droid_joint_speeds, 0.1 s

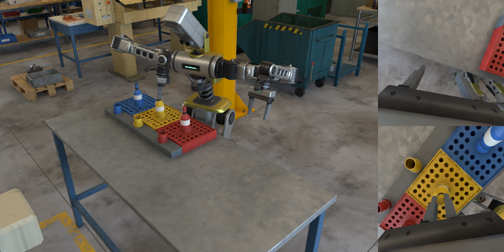R joints 121 28 -99 130 -71 89 -28, 295 -95 170, 13 -17 -98, -81 -59 -1, 17. L joints 96 102 -72 110 -82 98 -3, 323 484 202, 25 -5 -97, -21 -98 0, 75. Torso joints 375. Base. Camera 1658 986 904, -74 -48 -47, -53 85 -4

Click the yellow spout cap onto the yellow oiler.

[0.05, 0.01, 0.07, -0.03, 0.09, 0.06, -0.02, 0.91, 0.00, 0.02, 0.00, 0.01, 0.01, 0.00, -0.01, 0.32, 0.000, 0.000, 0.000, 0.00]
